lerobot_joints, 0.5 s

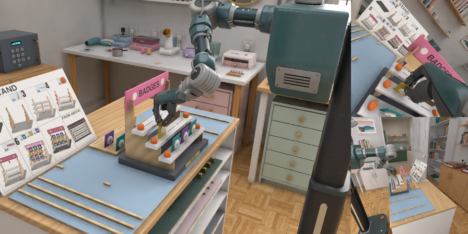R joints 92 4 -120 121 39 -96 127, 420 75 170, 18 -10 -98, 98 -3 18, 0, tips 15 40 123, 24 52 125, 7 53 125, -10 43 56, -22 42 51. Torso joints 808. Base. Camera -57 938 624, 41 -82 -40, -89 -46 4
{"j1.pos": 92.1, "j2.pos": 4.4, "j3.pos": -120.0, "j4.pos": 120.8, "j5.pos": 38.9, "j6.pos": -95.9, "j7.pos": 126.6, "grip.pos": 0, "thumb_x.pos": 15.2, "thumb_y.pos": 40.2, "thumb_z.pos": 123.3, "index_x.pos": 23.9, "index_y.pos": 51.6, "index_z.pos": 125.3, "middle_x.pos": 6.6, "middle_y.pos": 53.0, "middle_z.pos": 125.0, "ring_x.pos": -10.0, "ring_y.pos": 42.7, "ring_z.pos": 55.7, "little_x.pos": -22.0, "little_y.pos": 42.1, "little_z.pos": 50.5, "t1.pos": 808.2, "forward.pos": 0.0, "left.pos": 0.0, "turn_left.pos": 0.0}

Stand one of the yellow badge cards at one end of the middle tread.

{"j1.pos": 90.6, "j2.pos": 9.1, "j3.pos": -119.2, "j4.pos": 123.3, "j5.pos": 34.7, "j6.pos": -93.1, "j7.pos": 127.8, "grip.pos": 0, "thumb_x.pos": 16.3, "thumb_y.pos": 51.6, "thumb_z.pos": 119.0, "index_x.pos": 21.8, "index_y.pos": 43.5, "index_z.pos": 122.1, "middle_x.pos": 5.4, "middle_y.pos": 46.5, "middle_z.pos": 122.0, "ring_x.pos": -10.3, "ring_y.pos": 42.1, "ring_z.pos": 55.9, "little_x.pos": -21.3, "little_y.pos": 41.2, "little_z.pos": 50.9, "t1.pos": 803.7, "forward.pos": 0.1, "left.pos": 0.0, "turn_left.pos": 0.0}
